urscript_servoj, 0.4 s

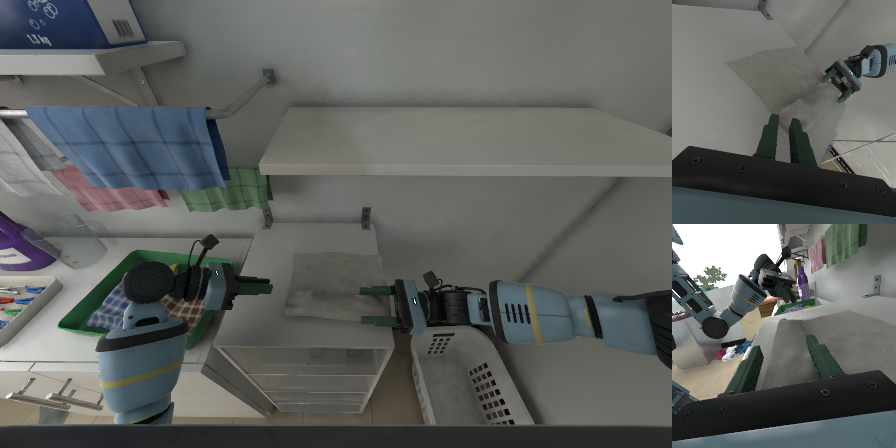R joints 84 47 -113 97 24 44 -148, 403 -67 910, 2 100 0, 100 -2 0, 59. L joints 26 7 9 119 63 -100 152, 433 163 941, 29 -80 -53, -79 -51 34, 16. Torso joints 471. Base. Head 0 43. Camera 153 0 1397, 73 0 -68, 0 -100 0
servoj([1.4737, 0.8151, -1.9756, 1.6924, 0.4189, 0.7634, -2.5916]) # right
rq_move(119) # right
servoj([0.4499, 0.1196, 0.1658, 2.0737, 1.1059, -1.7412, 2.6561]) # left
rq_move(218) # left
set_torso([0.471])
set_base([0.000, 0.000, 0.0000])
set_head([0.0005, 0.7489])

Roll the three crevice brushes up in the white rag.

servoj([1.4560, 0.8056, -1.9715, 1.6712, 0.4148, 0.7736, -2.5982]) # right
set_head([-0.0015, 0.7485])
